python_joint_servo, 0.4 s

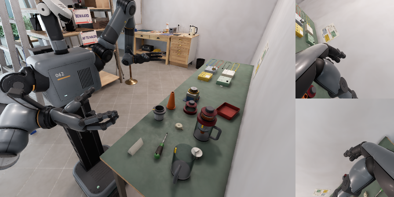R joints 12 33 8 124 -101 54 -92, 499 -88 445, 12 98 17, 93 -6 -35, 96, tips 17 -13 122, 29 106 124, 6 107 125, -13 40 67. L joints 159 62 92 140 -61 -109 -63, 260 492 408, 97 -17 17, -17 -98 2, 96, tips 17 13 122, 29 -106 123, 6 -107 125, -18 -107 121. Torso joints 728. Camera 821 -255 686, -53 64 -56, 77 64 0
right.servo_j([0.206, 0.569, 0.136, 2.171, -1.765, 0.945, -1.613])
right.gripper.move(0.096)
right.move_thumb(0.017, -0.013, 0.122)
right.move_index(0.029, 0.106, 0.124)
right.move_middle(0.006, 0.107, 0.125)
right.move_ring(-0.013, 0.040, 0.067)
left.servo_j([2.780, 1.082, 1.597, 2.446, -1.057, -1.899, -1.094])
left.gripper.move(0.096)
left.move_thumb(0.017, 0.013, 0.122)
left.move_index(0.029, -0.106, 0.123)
left.move_middle(0.006, -0.107, 0.125)
left.move_ring(-0.018, -0.107, 0.121)
torso.move(0.728)

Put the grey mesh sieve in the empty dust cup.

right.servo_j([0.439, 0.430, -0.110, 1.942, -1.839, 0.950, -1.785])
right.move_ring(-0.014, 0.040, 0.067)
left.servo_j([2.781, 1.081, 1.596, 2.445, -1.057, -1.897, -1.091])
